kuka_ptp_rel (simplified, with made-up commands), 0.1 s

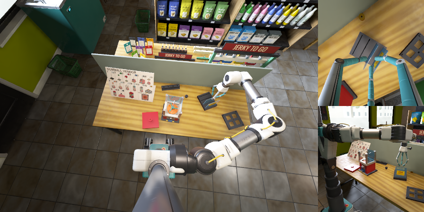R joints 99 69 -111 77 -85 77 -16, 540 -481 156, 0 0 -100, -92 -38 0, 28, tips 0 -21 199, 18 10 199, -18 10 199. Torso joints 367. Base. Camera 58 -10 1126, 36 2 -93, 3 -100 -1

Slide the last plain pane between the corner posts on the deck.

PTP_REL {A1 -0.40, A2 -0.08, A3 -0.08, A4 -0.15, A5 0.01, A6 -0.46, A7 -0.07}
GRIP(28.7)
